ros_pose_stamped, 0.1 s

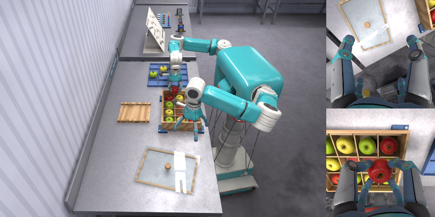R 422 -96 145, 0 0 -100, -84 -54 0, 48, tips 0 -30 123, 29 0 122, 0 31 123, -31 0 123. L 467 386 296, 0 0 -100, 0 -100 0, 126, tips 0 73 123, 73 0 123, 0 -73 123, -73 0 123. Base. Camera 730 1081 1067, -14 -73 -67, -98 20 0
right_pose: {position: {x: 0.4220, y: -0.0961, z: 0.1449}, orientation: {x: -0.879, y: 0.477, z: 0.000, w: 0.002}}
right_gripper: {position: 0.0476}
right_thumb: {thumb_x: 0.0000, thumb_y: -0.0297, thumb_z: 0.1229}
right_index: {index_x: 0.0287, index_y: 0.0000, index_z: 0.1224}
right_middle: {middle_x: 0.0000, middle_y: 0.0313, middle_z: 0.1227}
right_ring: {ring_x: -0.0314, ring_y: 0.0000, ring_z: 0.1228}
left_pose: {position: {x: 0.4670, y: 0.3856, z: 0.2957}, orientation: {x: 1.000, y: 0.001, z: 0.001, w: 0.001}}
left_gripper: {position: 0.1261}
left_thumb: {thumb_x: 0.0000, thumb_y: 0.0727, thumb_z: 0.1231}
left_index: {index_x: 0.0728, index_y: 0.0000, index_z: 0.1231}
left_middle: {middle_x: 0.0000, middle_y: -0.0728, middle_z: 0.1231}
left_ring: {ring_x: -0.0728, ring_y: 0.0000, ring_z: 0.1231}
base: {forward: 0.0000, left: 0.0000, turn_left: 0.000}

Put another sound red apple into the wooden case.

right_pose: {position: {x: 0.4171, y: -0.0416, z: 0.1445}, orientation: {x: -0.879, y: 0.477, z: 0.000, w: 0.004}}
right_gripper: {position: 0.0327}
right_thumb: {thumb_x: 0.0000, thumb_y: -0.0156, thumb_z: 0.1176}
right_index: {index_x: 0.0098, index_y: 0.0000, index_z: 0.1150}
right_middle: {middle_x: -0.0010, middle_y: 0.0113, middle_z: 0.1152}
right_ring: {ring_x: -0.0095, ring_y: 0.0000, ring_z: 0.1144}
left_pose: {position: {x: 0.4670, y: 0.3857, z: 0.2955}, orientation: {x: 1.000, y: 0.001, z: 0.001, w: 0.001}}
base: {forward: 0.0002, left: 0.0000, turn_left: 0.000}
